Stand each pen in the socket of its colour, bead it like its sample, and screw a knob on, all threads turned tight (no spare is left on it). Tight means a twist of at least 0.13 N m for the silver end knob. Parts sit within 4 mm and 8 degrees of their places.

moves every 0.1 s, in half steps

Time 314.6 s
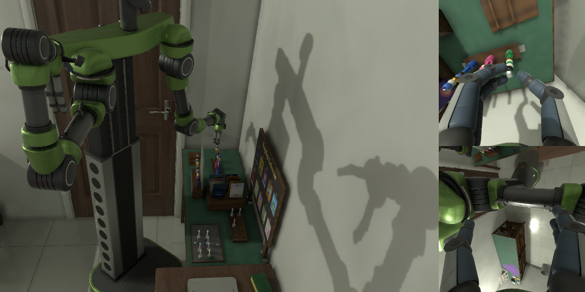C534 R400615478502590543507543410126t500425646i512574647m488574647e399657437 L525817730500600500526500597017t500517646i512482646m488484646e477738643

Li500501500m500499500
L499500502497498501500
L497502501487482501500i500502500
L497504503471460501500
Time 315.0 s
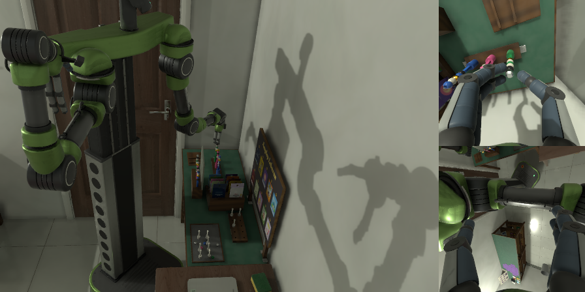C534 R399615478502590543507543410126t500425646i512574647m488574647e399657437 L525817730500600497522503598017t500518646i512483646m488483646e477737644

L496506505461422499500
L494508504459388500500
L490506502468362497500
L489502500481350498500
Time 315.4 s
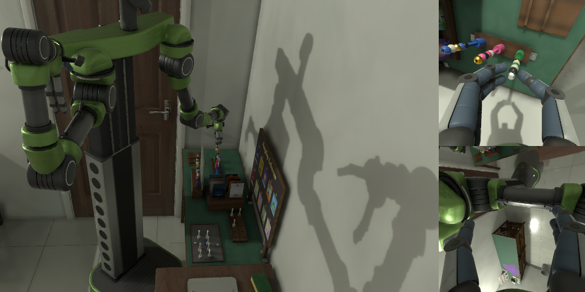C534 R400614478502590543507543410126t500425646i512574647m488574647e399657437 L525818730509597478465523591017t500518646i512484646m488483646e483733655

L490500498494346499500
L491498496499346502500
L492498494501346503500
L494498493499348502500
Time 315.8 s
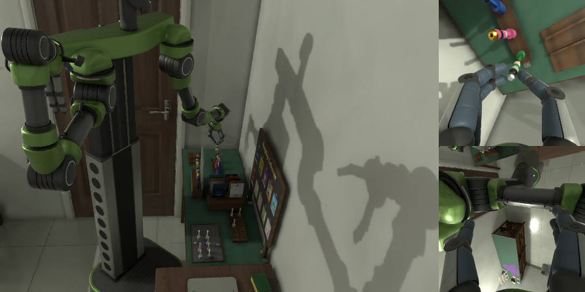C534 R399615478502590543507543410126t500425646i512574647m488574647e399657437 L524818729523597491410525535017t500518646i512484646m488483646e485731658

L495500491500348500500
L499500493500346500500
L501500494500346500500
L501500494499346502500
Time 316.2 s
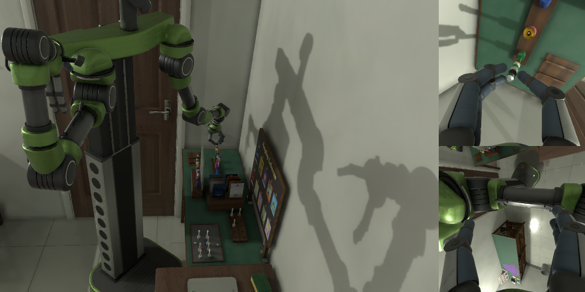C534 R400614478502590543507543410126t500425646i512574647m488574647e399657437 L524818728523597512414525457017t500518646i512484646m488483646e486731659

L502500494497348501500
L502500494497348501500
L506498496498346499500
L506498496498346499500
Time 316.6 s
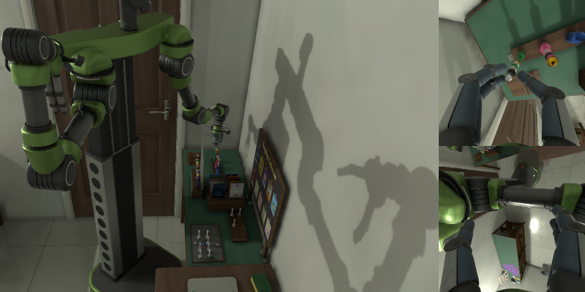C534 R400615478502590543507543410126t500425646i512574647m488574647e399657437 L525818728507597524474525407017t500518646i512484646m488483646e486730661

L507500499498346499500
L506500501498346499500
L507500503498346499500
L507500505498346499500
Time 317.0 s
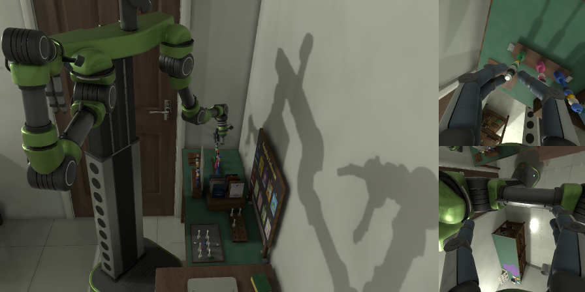C534 R400615478502590543507543410126t500425646i512574647m488574647e399657437 L526818728486597521551525418017t500518646i512484646m488483646e485730660

L504500506499346497500
L503500508501346498500
L501498509501346498500
L501498509501346498500
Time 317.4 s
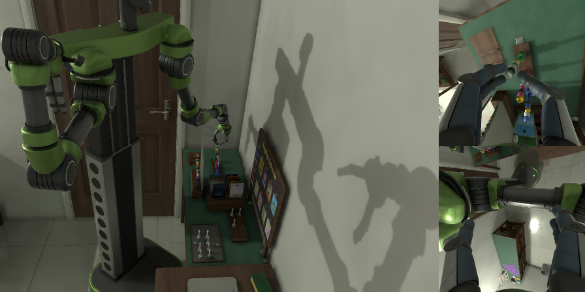C534 R400615478502590543507543410126t500425646i512574647m488574647e399657437 L526818729475597504595525484017t500518646i512484646m488483646e484731658

L499500508501346498500
L498500510501352498500
L500500511501376498500
L501500509501406498500
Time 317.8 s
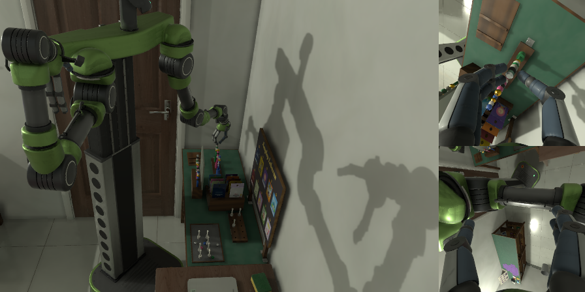C534 R400615478502590543507543410126t500425646i512574647m488574647e399657437 L526818730479597486580525554017t500518646i512484646m488483646e483732657

L500500504501442498500
hold
hold
hold
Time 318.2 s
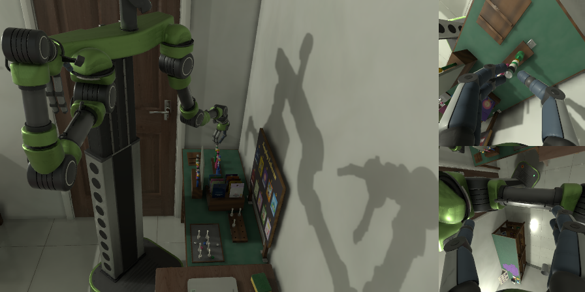C534 R400615478502590543507543410126t500425646i512574647m488574647e399657437 L526818730483597483569524568017t500518646i512484646m488483646e483732657

hold
hold
L497500501500500500500
hold
L496498500
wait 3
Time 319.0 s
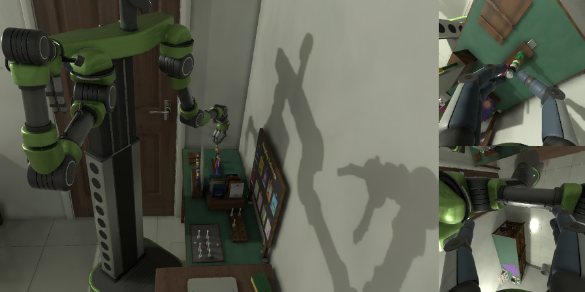C534 R400615478502590543507543410126t500425646i512574647m488574647e399657437 L526818730483597483569524568017t500518646i512484646m488483646e483733656

hold
Lt500495500i500504500m500504500
hold
Lt500495500i500504500m500505500
Lt500495500i500504500m500505500
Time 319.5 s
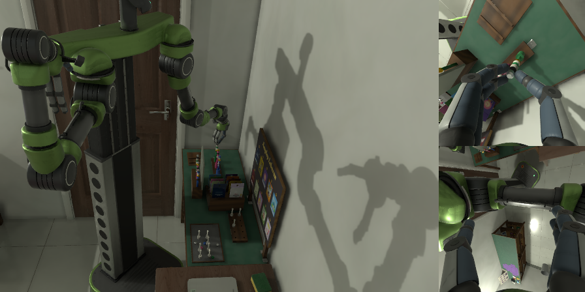C534 R400615478502590543507543410126t500425646i512574647m488574647e399657437 L526818730483597483569524568008t500513646i512488646m488488646e483733656

Lt500495500i500504500m500505500
Lt500494500i500505500m500505500
Lt500500499i500499500m500505500
Lt500498499i500502499m500503500
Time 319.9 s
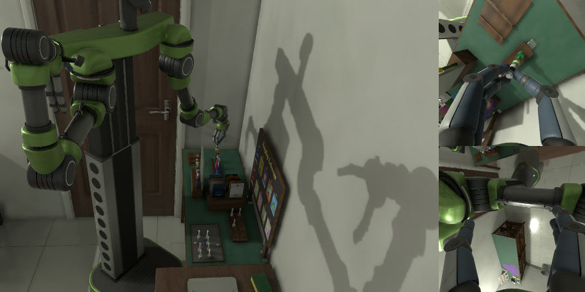C534 R400615478502590543507543410126t500425646i512574647m488574647e399657437 L526818730483597483569524568003t500511646i512488647m488492647e483733656

Lt500494498i500505498m500502499
Lt500491497i500507498m500503498
L500500500500510500500
L500500500500528500500i500507497
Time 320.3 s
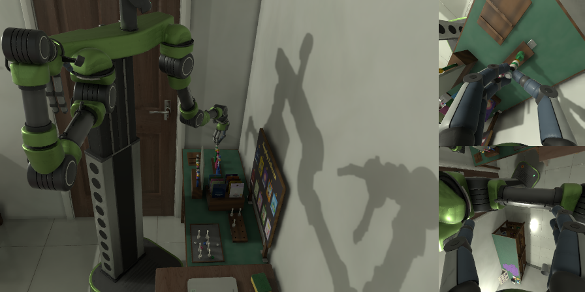C534 R400615478502590543507543410126t500425646i512574647m488574647e399657437 L526818730482597483571524567001t500508646i512488647m488493646e483733656

L502500496500558500500i500508497
L502500494500596500500
L501500492500626500500m500503498
L501500492500644500500
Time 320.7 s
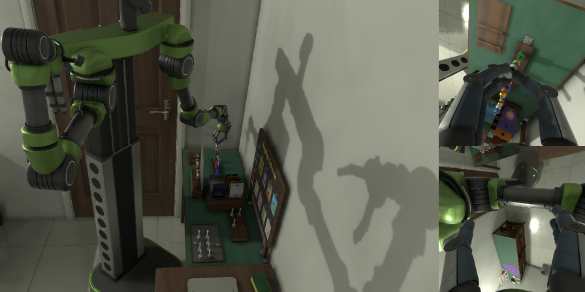C534 R400615478502590543507543410126t500425646i512574647m488574647e399657437 L526818729475597494594525524001t500508646i512489647m488493646e483732656

L499500491498652499500t500493497i500509497m500504499
L499500493499654497500t500492496i500509496m500504498
L496498494499654497500t500491496i500508497m500505498
L496498494499654497500
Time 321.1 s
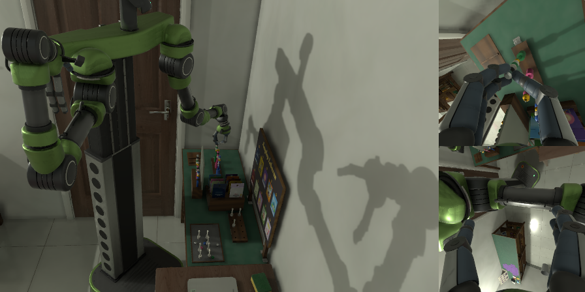C534 R400615478502590543507543410126t500425646i512574647m488574647e399657437 L526818728479597514581525447000t500508645i512489647m488493646e484732658

L493498495498654499500t500492497
L491498496497654501500
L490500498497654501500
L490498498497652501500
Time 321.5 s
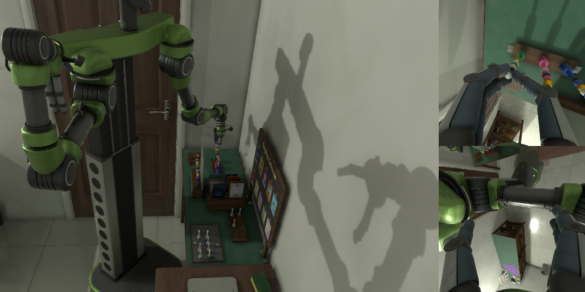C534 R400615478502590543507543410126t500425646i512574647m488574647e399657437 L525818727496597525515525404000t500508645i512489647m488493646e485731659

L491498501497652501500
L490500502497652501500
L489500504497654501500
L489500504499654502500
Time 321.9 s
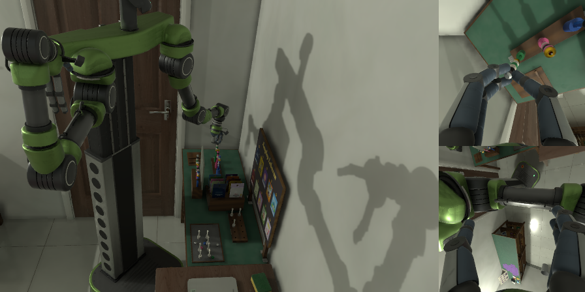C534 R400615478502590543507543410126t500425646i512574647m488574647e399657437 L524818728516597519440525424000t500508645i512489647m488493646e486730660

L491500505499654502500
L494500508499654502500
L496500509499654502500
L498498510499654502500
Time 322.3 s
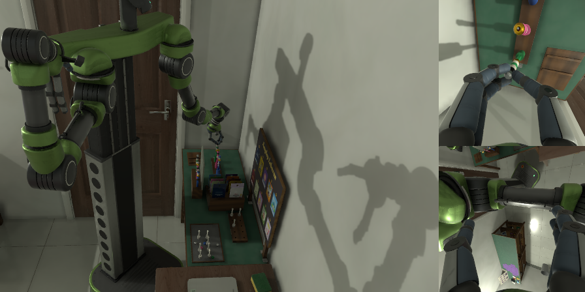C534 R400615478502590543507543410126t500425646i512574647m488574647e399657437 L524818729525597501403525494000t500507645i512489647m488493646e486730660

L498500510500654500500
L501498509500654500500
L502498510502654501500
L503498508502654501500
